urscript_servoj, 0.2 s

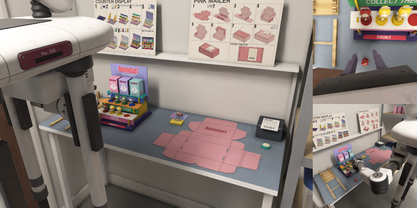R joints -106 100 105 132 113 54 130, 589 262 97, 41 11 -91, 26 -97 0, 45. Torso joints 678. Base. Camera -387 -658 737, 80 43 -41, 46 -89 -4
servoj([-1.8537, 1.7472, 1.8381, 2.3118, 1.9671, 0.9420, 2.2727])
rq_move(150)
set_torso([0.678])
set_base([0.000, 0.000, 0.0000])

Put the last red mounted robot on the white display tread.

servoj([-1.9332, 1.7235, 1.8926, 2.3971, 2.0926, 0.9681, 2.1412])
set_base([0.000, 0.000, -0.0001])
